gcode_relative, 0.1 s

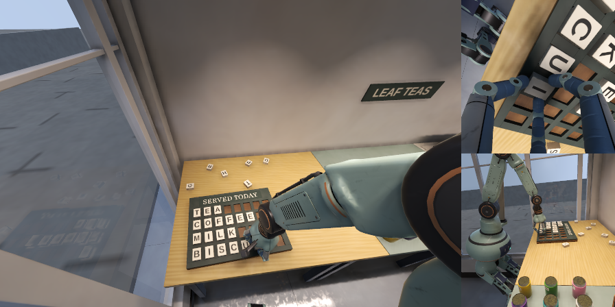R 278 142 39, 5 7 -100, 96 28 6, 33, tips 0 -23 146, 22 12 146, -20 12 146. Base. Camera 62 220 671, 74 9 -66, 12 -99 0

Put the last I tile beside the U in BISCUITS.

G91 G1 X0.0 Y0.0 Z1.1 A0.0 B0.0 C0.0 S38.7
M100 (thumb) 0.0 -2.5 0.1
M100 (index) 1.5 1.2 0.1
M100 (middle) -1.6 1.1 0.2
